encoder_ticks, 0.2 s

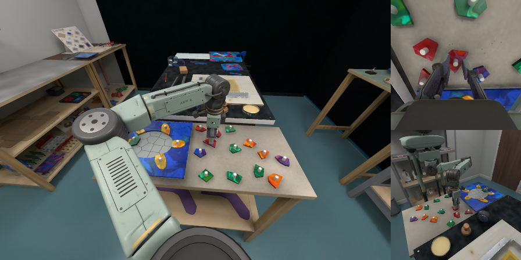R joints -52 103 83 106 -104 -92 36, 701 -26 38, 0 0 -100, -100 3 0, 26. Torso joints 618. Base. Camera 239 7 495, 74 6 -67, 9 -100 0
1461,3216,2998,3259,865,996,2458,26,618,0,0,2048

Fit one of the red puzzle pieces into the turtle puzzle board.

1462,3208,3005,3263,874,1001,2456,7,618,0,0,2048
